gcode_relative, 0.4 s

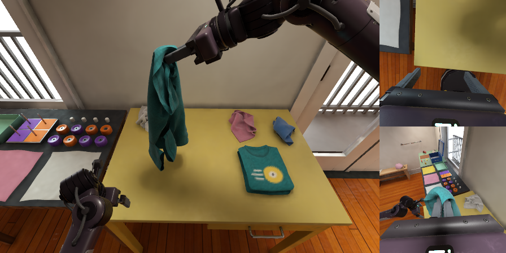R 559 44 1341, 24 83 -50, 96 -28 0, 4. L 386 274 903, 18 0 -98, 0 -100 0, 110. Base. Head 0 45. Camera 137 0 1532, 70 0 -71, 0 -100 0

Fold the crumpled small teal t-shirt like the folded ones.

T1 G91 G1 X10.0 Y-11.2 Z0.1 A-2.1 B1.4 C-11.1 S3.8
